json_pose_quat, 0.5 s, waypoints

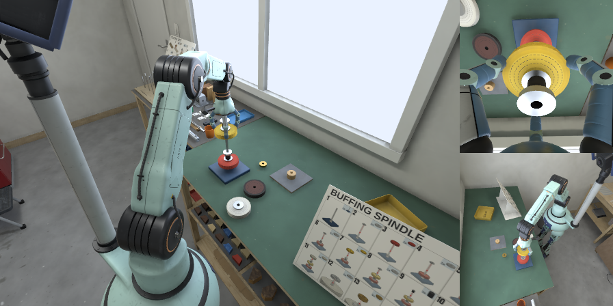R 530 244 241, 0 0 -100, 72 69 0, 93, tips 0 -55 147, 48 27 147, -48 26 147. Base. Camera -147 -400 824, 58 54 -61, 64 -76 -6
{"arm": {"position": [0.530, 0.244, 0.241], "rotation": [0.000, -0.392, -0.920, -0.001], "gripper": 0.093, "thumb": [0.000, -0.055, 0.147], "index": [0.048, 0.027, 0.147], "middle": [-0.048, 0.026, 0.147]}, "base": [0.000, 0.000, 0.000]}

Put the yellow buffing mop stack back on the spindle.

{"arm": {"position": [0.530, 0.244, 0.188], "gripper": 0.078, "thumb": [0.000, -0.040, 0.146], "index": [0.030, 0.016, 0.145], "middle": [-0.029, 0.015, 0.145]}}
